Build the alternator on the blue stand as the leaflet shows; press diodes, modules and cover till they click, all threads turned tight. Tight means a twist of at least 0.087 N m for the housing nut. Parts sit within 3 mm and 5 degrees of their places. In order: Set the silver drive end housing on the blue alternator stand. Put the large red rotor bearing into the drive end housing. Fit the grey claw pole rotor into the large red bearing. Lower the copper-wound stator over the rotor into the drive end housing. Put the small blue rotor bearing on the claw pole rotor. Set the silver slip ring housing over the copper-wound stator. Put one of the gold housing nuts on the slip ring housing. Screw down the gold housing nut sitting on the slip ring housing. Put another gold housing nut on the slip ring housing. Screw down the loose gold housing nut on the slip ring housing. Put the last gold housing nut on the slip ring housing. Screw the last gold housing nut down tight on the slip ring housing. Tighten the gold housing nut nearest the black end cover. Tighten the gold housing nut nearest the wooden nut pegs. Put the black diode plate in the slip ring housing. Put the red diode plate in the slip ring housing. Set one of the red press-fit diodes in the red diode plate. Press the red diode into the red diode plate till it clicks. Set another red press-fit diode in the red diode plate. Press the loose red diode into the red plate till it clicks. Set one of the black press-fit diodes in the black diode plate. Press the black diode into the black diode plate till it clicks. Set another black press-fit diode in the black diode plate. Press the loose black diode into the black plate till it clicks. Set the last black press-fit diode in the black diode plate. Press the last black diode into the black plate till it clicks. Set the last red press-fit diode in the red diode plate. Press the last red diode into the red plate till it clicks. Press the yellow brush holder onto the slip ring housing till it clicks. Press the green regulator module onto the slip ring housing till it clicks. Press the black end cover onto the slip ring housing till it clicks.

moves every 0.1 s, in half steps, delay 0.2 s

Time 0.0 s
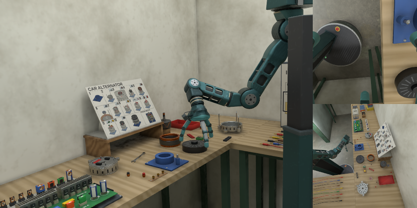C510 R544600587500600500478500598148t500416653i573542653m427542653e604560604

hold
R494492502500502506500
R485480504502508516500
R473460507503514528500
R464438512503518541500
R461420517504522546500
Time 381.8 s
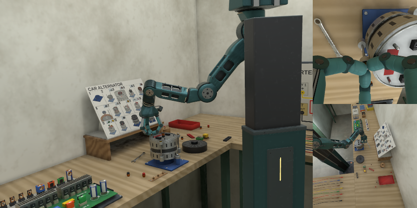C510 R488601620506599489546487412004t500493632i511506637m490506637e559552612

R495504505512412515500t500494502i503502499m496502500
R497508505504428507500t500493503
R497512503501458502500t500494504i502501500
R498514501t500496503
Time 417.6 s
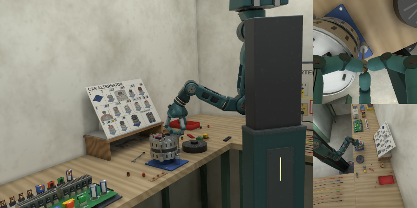C510 R522602616499600500598501482011t500489635i510506636m485509636e601569613

Rt500498501i496497500
Rt500497501i496497500
Rt500507496i490494491m512493492
Rt500516488i481489478m522487480
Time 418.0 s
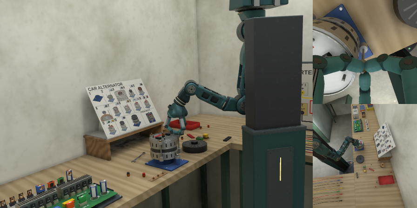C510 R522602616499600500598501482007t500489635i506503637m485509636e601569613

Rt500522481i476486467m528484469
R502506499499506498500i476486468
R503506497499530498500i476486469
R505506496501554498500m529483470
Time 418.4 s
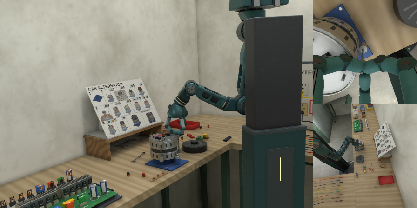C510 R522602616499600499598500481005t500490635i504502635m485509636e601569613

R503506495501566498500i477487470
R502506493501570498500
R500506492500570500500
R496506495500572500500t500524479i479488472m528484470
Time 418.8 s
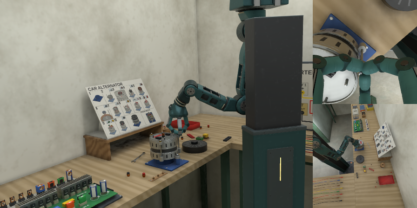C510 R524602615500600500581500441005t500488636i502501634m486508636e599568612

R490502494500572500500t500522484i480489473m524486475
R488502495502566499500t500522483i480488472m524486474
R487502497502542499500t500499503i504502503m500500503
Rt500502503m502499503
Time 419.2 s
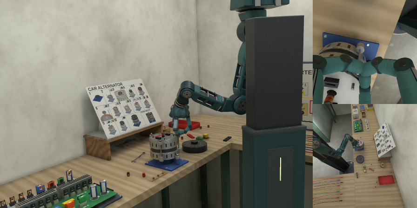C510 R525602614500600499543499410000t500490634i500500633m491505634e593567610

Ri504502503
Rm503498501
Rt500498501i508504501m499501501
R490504503t500492500i511506500m494504500
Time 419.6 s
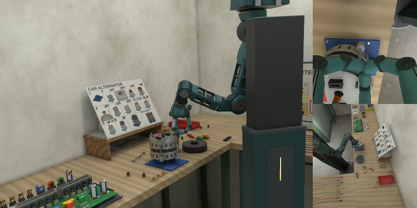C510 R524602614500600499538500407000t500490636i504502636m491505637e591567609

R490498503500496500500t500490500i510506500m492504500
R489494505500462500500t500490500m492505500
R494490508500424500500t500497500m495503500
R500494506500406500500t500501500m500500501
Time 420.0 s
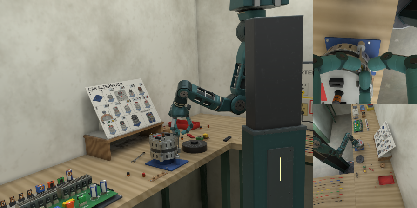C510 R523601614500600499548499412019t500481636i514508636m484509636e592567610

R499498504501404502500t500503500m502499500
R499502502501412502500
R496506501501428502500
R496512501500458500500
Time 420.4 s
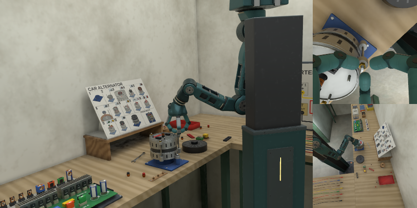C510 R522601615500600500593500463019t500482636i515509636m484509636e599568612

R498514501
hold
R504508499499500498500t500498503
R504508499
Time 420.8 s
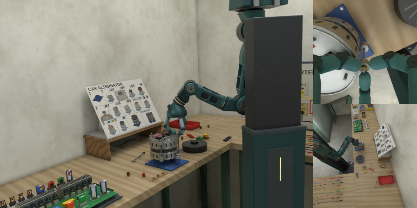C510 R522602615499600500598501481017t500484634i515509636m485509636e601568613

Rt500498504
Rt500499503i498499500m502499500
Rt500502502i496497500m504498500
Rt500502502
Rt500502502i496497500m499500500
